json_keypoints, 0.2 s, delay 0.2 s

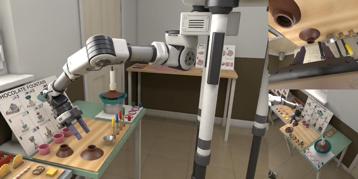R 629 169 93, -62 4 -78, -7 -100 0, 54. Base. Camera 176 947 562, 26 -92 -29, -96 -27 0
{"arm": {"points": [704.3, 164.3, 186.9, 631.7, 206.1, 93.4, 626.8, 132.2, 93.4]}, "base": [0.0, 0.0, 0.000]}

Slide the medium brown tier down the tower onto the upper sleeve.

{"arm": {"points": [685.3, 180.2, 168.9, 611.9, 220.6, 75.3, 608.6, 146.7, 75.3]}}
